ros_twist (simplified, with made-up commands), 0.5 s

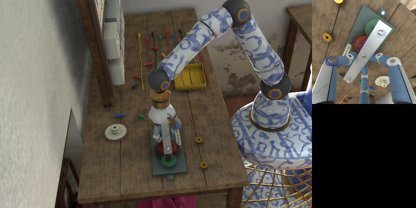R 498 60 96, 0 -1 -100, 99 -11 0, 31, tips 0 -27 147, 18 12 145, -17 12 145. Base. Camera 605 931 1037, -8 -74 -67, -98 18 -8

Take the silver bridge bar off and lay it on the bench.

twist: {linear: {x: -0.075, y: 0.031, z: 0.048}, angular: {x: 0.00, y: 0.01, z: 0.00}}
gripper: {position: 0.016}
thumb: {thumb_x: 0.000, thumb_y: 0.000, thumb_z: 0.000}
index: {index_x: -0.005, index_y: 0.002, index_z: -0.002}
middle: {middle_x: 0.007, middle_y: 0.002, middle_z: -0.002}
cmd_vel: {linear: {x: 0.000, y: 0.000}, angular: {z: 0.000}}
